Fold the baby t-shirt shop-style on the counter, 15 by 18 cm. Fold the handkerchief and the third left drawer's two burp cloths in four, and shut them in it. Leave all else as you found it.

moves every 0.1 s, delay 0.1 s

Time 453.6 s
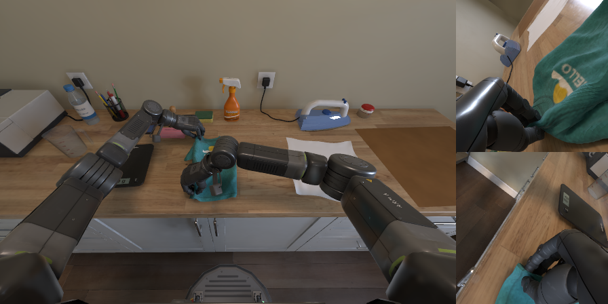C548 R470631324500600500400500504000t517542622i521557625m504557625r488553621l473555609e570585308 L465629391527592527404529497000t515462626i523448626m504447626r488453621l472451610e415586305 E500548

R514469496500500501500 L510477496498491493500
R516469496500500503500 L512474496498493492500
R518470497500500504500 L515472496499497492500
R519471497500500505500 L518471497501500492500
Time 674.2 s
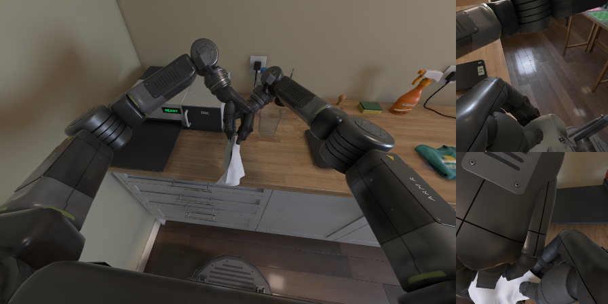C550 R503600347490568428402506520000t516535625i524550626m504549627r487547622l472548609e561565308 L503583332491582443401497512000t514463624i523449625m504449626r488453621l472451609e424567322 E508550

Rt502526490
hold
hold
hold
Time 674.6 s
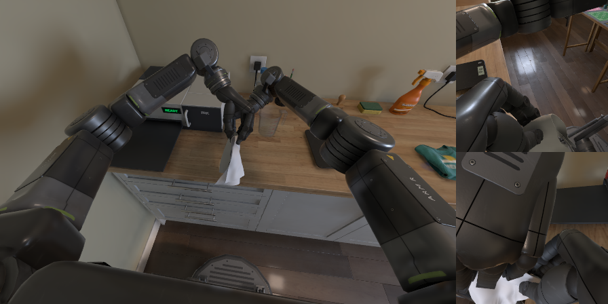C550 R503600347490568428402506520000t516535625i525549625m503550627r487547622l472548609e561565308 L503583332491582443401497512000t514463624i523449625m504449626r488453621l472451609e424567322 E508550

hold
hold
hold
hold
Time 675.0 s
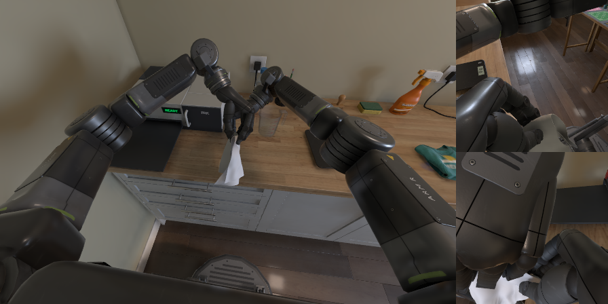C550 R503600347490568428402506520000t516535625i525549625m503550627r487547622l472548609e561565308 L503583332491582443401497512000t514463624i523449625m504449626r488453621l472451609e424567322 E508550

hold
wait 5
R499497501503500499500 L499499500502500500500e497495500
R497496504505500499500 L497499501505500499500
R495494507508500499500 L494498503508500499500
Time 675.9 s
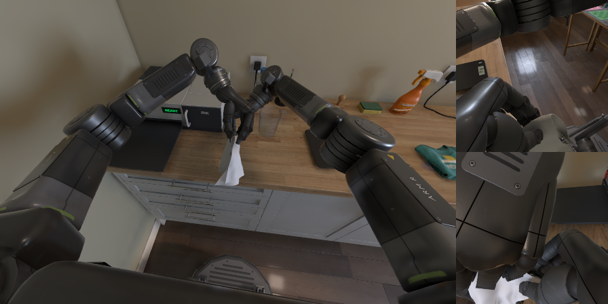C550 R502599348490570430402506520000t516535625i525549625m503550627r487547622l472548609e561563308 L503584333491583445401497512000t514463624i523449625m504449626r488453621l472451609e423566322 E508550

R493493509510501498500 L491499504511501498500
R492492511513501498500 L490499505513501498500
R491493512514501498500 L489501506514501498500
R491493512515501498500 L489502506514501498500
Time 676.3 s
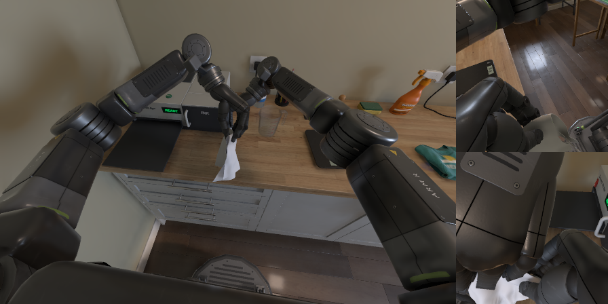C550 R499598353491581442403506522000t516535625i525549625m503550627r487547622l472548609e560560309 L499584336493591460401498512000t514463624i523449625m504449626r488453621l472451609e418565320 E508550

R491494512515501497500e500487501 L488503506514501498500
R491494512515501497500 L488504506514501498500
R491494511514501498500 L489505506514502497500
R490495511514501498500 L489506506514502497500
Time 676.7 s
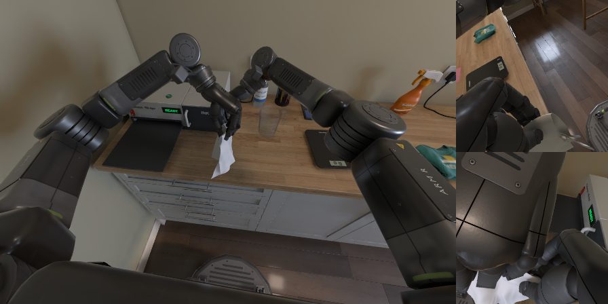C550 R495596359494591460403505524000t516535625i525549625m503550627r487547622l472548609e561555309 L494586339496598479401499514000t514463624i523449625m504449626r488453621l472451609e411565318 E508550

R491497510515502498500 L489507506515501498500
R490498509515502498500 L489509506515501498500
R491498509515501498500 L489510506514501498500
R490499508514501498500 L489511506514501497500
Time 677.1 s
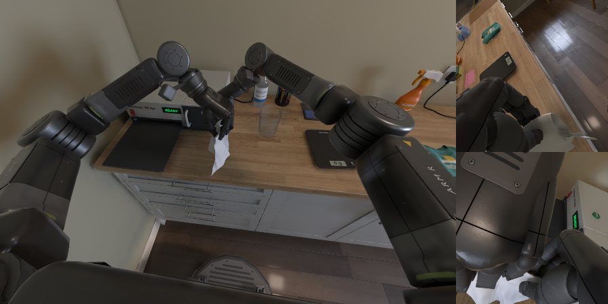C550 R491596365497598479404503527000t516535625i525549625m503550627r487547622l472548609e562553309 L489590343499600499401499515000t514463624i523449625m504449626r488453621l472451609e404567314 E508550

R490500508514501498500 L489511506514501497500
R491501507514501498500 L490511506514501498500
R492502505512501498500e503495499 L491511505512501498500
R495502503509501499500 L494509503510501499500e488502491
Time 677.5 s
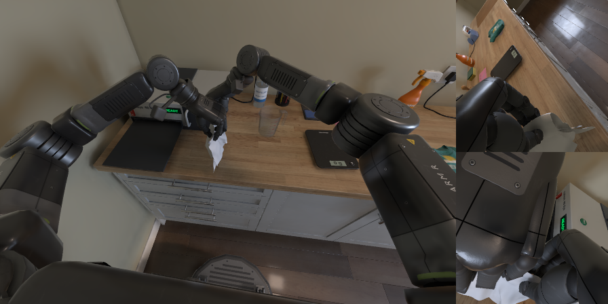C550 R487597369500600497404501529000t516535625i525549625m503550627r487547622l472548609e563552309 L485595347503598517401500517000t514463624i523449625m504449626r488453621l472451609e397570309 E508550

R497501502507500499500 L495507502507501499500
R499499501
R500500500502500500500 L500501500501500500500
hold
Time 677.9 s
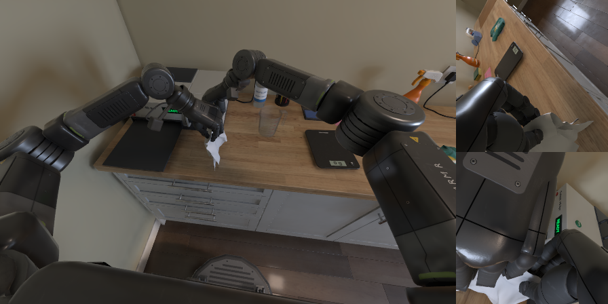C550 R486597370501600504404500529000t516535625i525549625m503550627r487547622l472548609e564551309 L484597348504597523402500517000t514463624i523449625m504449626r488453621l472451609e395570307 E508550

R501499498
hold
hold
hold
hold
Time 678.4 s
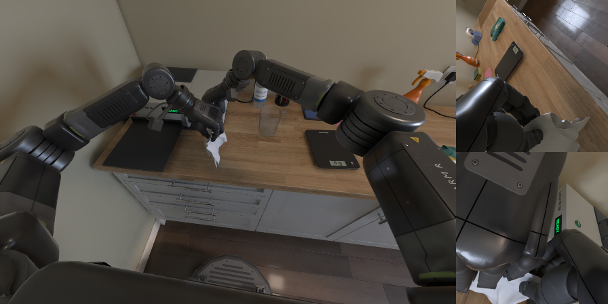C550 R486597370501600504404500529000t516535625i525549625m503550627r487547622l472548609e564551309 L484597348504597523401500517000t514463624i523449625m504449626r488453621l472451609e395570307 E508550

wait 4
R502502499500501503500 L501502498501500503500
R503506499500501506500 L502507498501500506500
R505511498501501510500 L505511498501500509500
R506514498502500512500 L507514498502500512500
R509515498502500513500 L508515498502500513500
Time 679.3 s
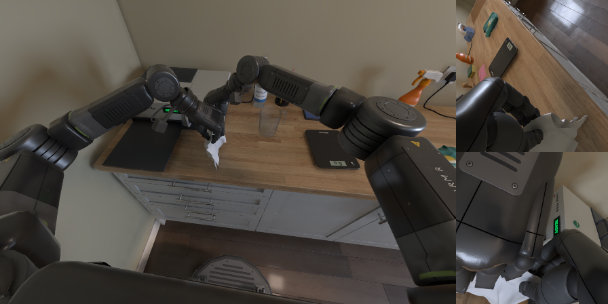C550 R486601370491600505405490530000t516535625i525549625m503550627r487547622l472548609e570558307 L484601348495597524402491517000t514463624i523449625m504449626r488453621l472451609e399570310 E508550

R510515497502500513500 L509515497502500513500
R513513497502500512500 L512513497502500512500
R516511496501500510500 L516511496502500511500
R519509496501500509500 L519510496501500509500
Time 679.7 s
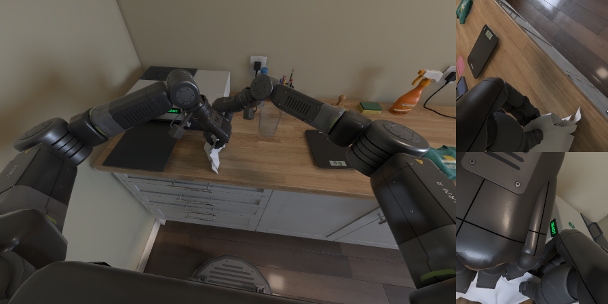C550 R490607370475596507408474529000t516535625i525549625m503550627r487547622l472548609e578568304 L487607347478594527405473517000t514463624i523449625m504449626r488453621l472451609e407569315 E508550

R521508496501500508500 L521508496501500508500
R521508496501500507500 L521508496501500507500
R520508496501500506500 L521508496501500505500
R519508496501500505500e514512490 L520508496501500504500
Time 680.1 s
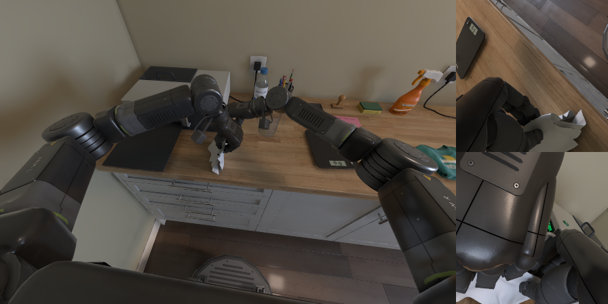C550 R496610369466594508411465529000t515535625i525549625m503550627r487547622l472548609e584574300 L494610347469591528408464516000t514463624i523449625m504449626r488453621l472451609e415569319 E508550

R519507496500500504500e513510490 L519507496501500504500
R517507496500499504500e510510491 L517507496501500504500
R516506496500500503500 L515506497501500503500
R512505497500500502500 L512505497501500502500
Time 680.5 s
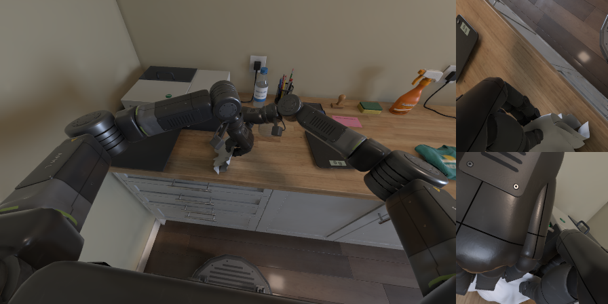C550 R504613367459591509414458528000t515535625i525549625m503550627r487547622l472548609e590579295 L502614345463588529411458516000t514463624i523449625m504449626r488453621l472451609e425570322 E508550

R508503498501500502500 L508503498
R503502498 L503501499500500501500
L501500499
hold
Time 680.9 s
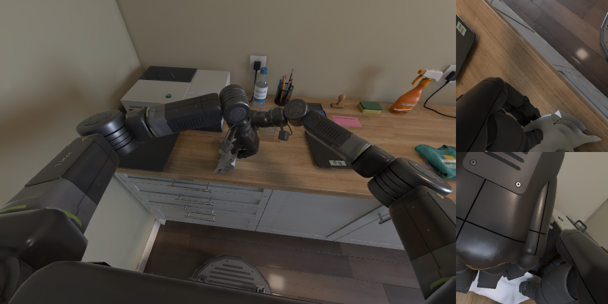C550 R507615367457590510415456528000t515535625i525549625m503550627r487547622l472548609e591581293 L505615345461588529412456516000t514463624i523449625m504449626r488453621l472451609e428570322 E508550

hold
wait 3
R499499500 L499499499
hold
R499498499 L499499499
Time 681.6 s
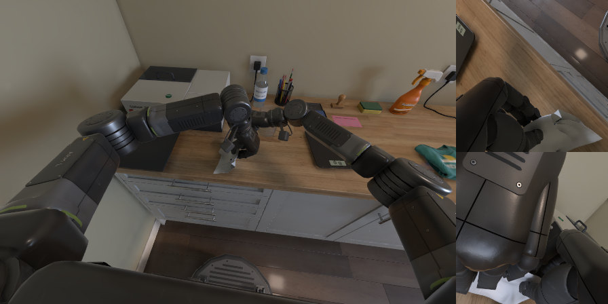C550 R507615367457590510415456528000t515535625i525549625m503550627r487547622l472548609e591581294 L505615345461588529412456516000t514463624i523449625m504449626r488453621l472451609e428570322 E508550

L499499499
hold
hold
R503501499 L502501498
R506504499500499501500 L506503498500500501500
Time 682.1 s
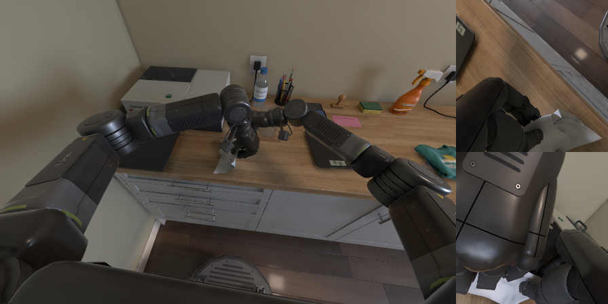C550 R507615367457590510415456528000t515535625i525549625m503550627r487547622l472548609e591581294 L505615345461588529412456516000t514463624i523449625m504449626r488453621l472451609e428570322 E508550

R510507498500499502500 L510506498500500502500
R513508497500500502500 L512508498501500503500
R515510497500501502500 L515510496501500503500
R516511497501500503500 L516511496501500503500
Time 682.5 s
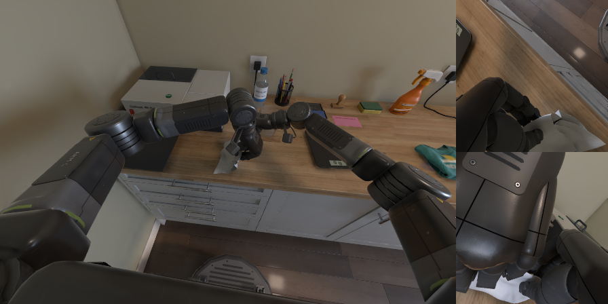C550 R511618367455589509415454528000t515535625i525549625m503549627r487547622l472548609e593584291 L509618345459586529413453515000t514463624i523449625m504449626r488453621l472451609e434571323 E508550

R516513496501500503500 L517512496
R517512497501500503500 L516513497500500502500
R516512497500500503500 L516513497500500503500
R516512497 L516512497501500503500
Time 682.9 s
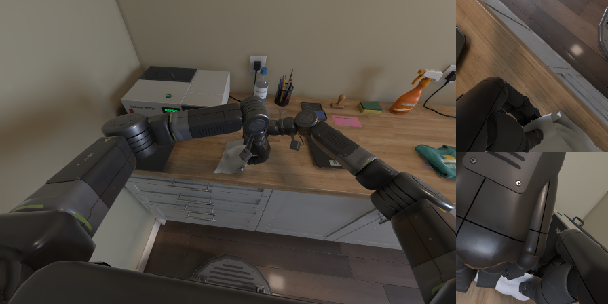C550 R518623366451587510418450527000t515535625i525549625m503549627r487547622l472548609e594589287 L515624344456585530415450515000t514463624i523449625m504449626r488453621l472451609e442573323 E508550

R516512497500500502500 L516512496501500502500e520501499
R516512496501500502500 L516512496501500502500
R516512496501500503500 L515512497501501502500
R516512496500500503500 L515511497500501502500
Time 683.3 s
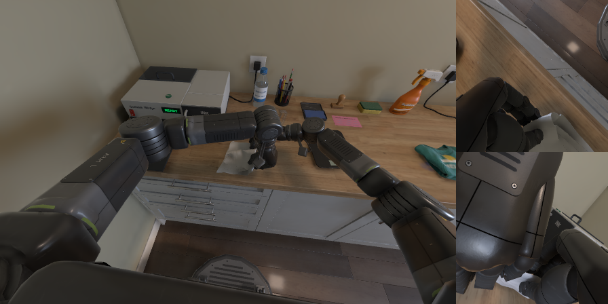C550 R524628365448585511419448527000t515535625i525549625m503549627r487547622l472548609e595592284 L522629343452583530417447515000t514463624i523449625m504449626r488453621l472451609e450574322 E508550

R515511497500500503500e501504496 L515510497500500503500
R513509497 L514509497501500503500
R510506498501500502500 L511506497501500502500
R507504498 L507504498
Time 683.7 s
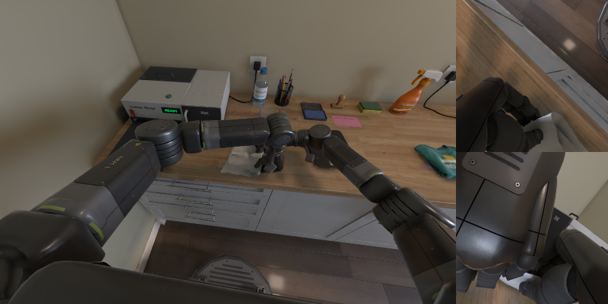C550 R530633364445583511421445527000t515535625i525549625m503549627r487547622l472548609e596594282 L528633342449580531419443515000t514463624i523449625m504449626r488453621l472451609e458576320 E508550

R503501498500500501500 L503501498500500501500
R500499499 L500500499
hold
hold
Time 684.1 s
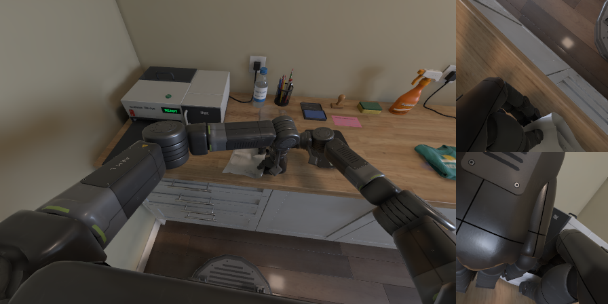C550 R532634364444582511422443527000t515535625i525549625m503549627r487547622l472548609e596595282 L529634342448580531420442515000t514463624i523449625m504449626r488453621l472451609e460576320 E508550

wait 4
R498499499
hold
hold
hold
Rt502523491i495490496m501494496r500502500l500502500 Lt503481493i497509496m500506497r500500499l500498500
Rt501510496i496500499m501504498r500509500l499510501 Lt502493497i498499499m500496499r499491501l498491501
Rt500495499i497512500m500517501r500518500l499516501 Lt501506500i499487500m500486499r500483501l498483501
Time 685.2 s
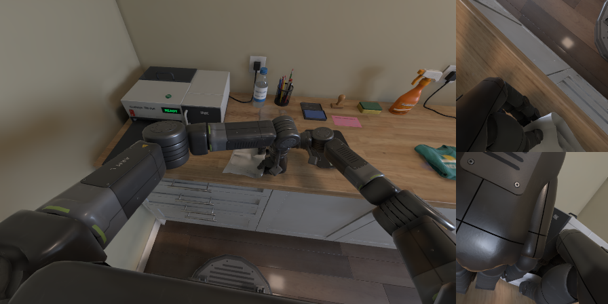C550 R531634364444582511422443527000t515536625i523551626m504551626r487549622l472551610e596595282 L529634342448580531420442515000t514463624i521448625m504448626r487451621l472448610e460576320 E508550

Rt500489500i499517501m500515500r500519500l500516500 Lt501512501i500484500m500486499r500479501l500482500
Rt500486500i499518499m500514499r501512500 Lt501515501i500485500m500487500r500487499l501489499
Rt500492500i499510499m500506498r501506500l501507499 Lt500508500i500493500m500494500r500494499l501494499
Rt500498500i500503499l501505499 Lt500502500l501497499
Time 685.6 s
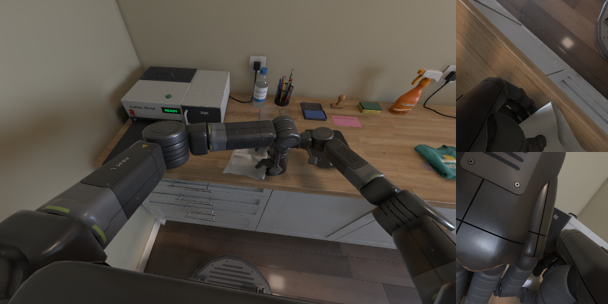C550 R531634364444582511422443527029t515525624i521569625m504568625r488568622l472568610e596595282 L529634342448580531420442515029t515475624i521431625m504432625r487432621l472431609e460576320 E508550

Li500501500l501498500
hold
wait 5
R502498499 L502498499
R509497498 L508497498
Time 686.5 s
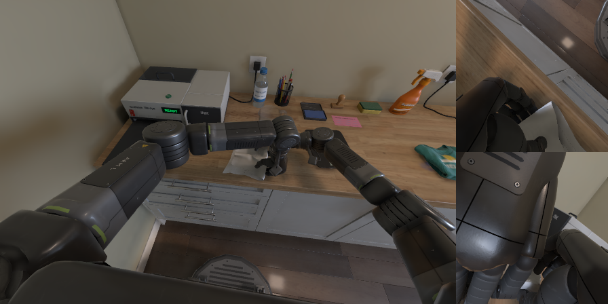C550 R532634364444582511422443527029t515525625i521569625m504568625r488569622l472571609e596595282 L529634342448580531420442515028t515475624i521432625m504432625r487432621l473429609e460576320 E508550

R515494497 L515495497500500499500
R519491496500500498500 L519492496500500498500
R518487496499500496500 L517487496500500496500
R514484496499500493500 L512484496499500492500e501492503
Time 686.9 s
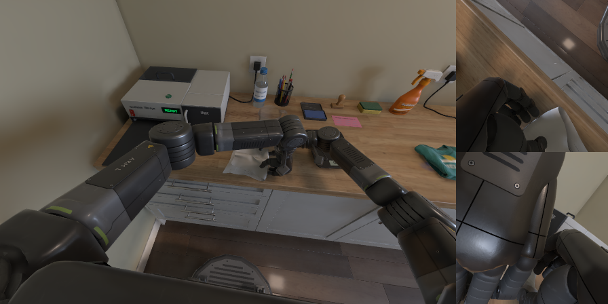C550 R538632363445583511421445527029t515525625i521569625m504568625r488569622l472571609e600593280 L536632341450581531419444515028t515475624i521432625m504432625r487432621l473429609e466575318 E508550

R508482496499500490500 L507481497499500490500e490488506
R505478496499500489500 L503478497499500490500e487487507
R503477496499500490500 L502477496499500490500e487490506
R502479496499500492500 L501479496499500492500
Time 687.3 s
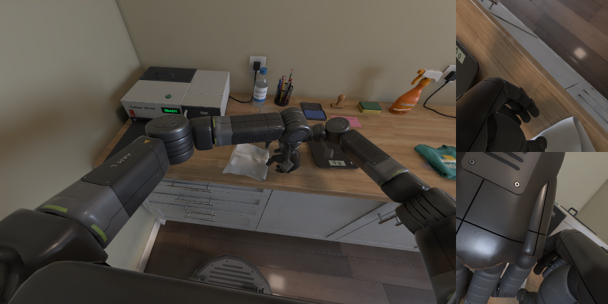C550 R542625362457590510415456528029t515525625i521569625m504568625r488569622l472571609e606585279 L540625340460587530412454516028t515475624i521432625m504432625r487432621l473429609e461570321 E508550

R500485497499500495500 L500485497499500495500
R499492498
L499497500500500499500
L498499500
